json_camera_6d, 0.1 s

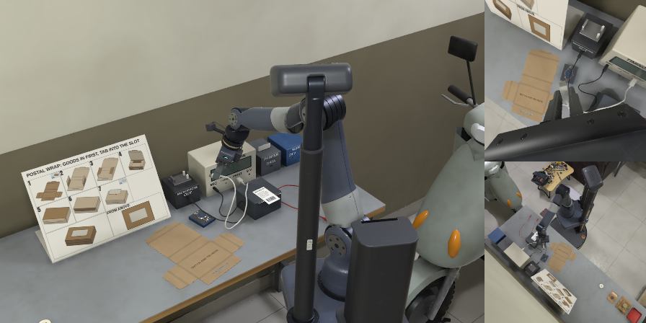R -81 38 1881, -37 75 54, 17 -52 84, 15. Base. Camera 1241, -2 -85 -53
{"arm": {"position": [-0.081, 0.038, 1.881], "rotation": [-0.913, -0.403, -0.065, 0.171, -0.521, 0.836], "gripper": 0.015}, "base": [0.000, 0.000, 0.000]}

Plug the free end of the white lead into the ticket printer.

{"arm": {"position": [-0.039, 0.024, 1.913], "rotation": [-0.886, -0.463, 0.027, 0.290, -0.507, 0.812], "gripper": 0.000}, "base": [0.000, 0.000, 0.000]}
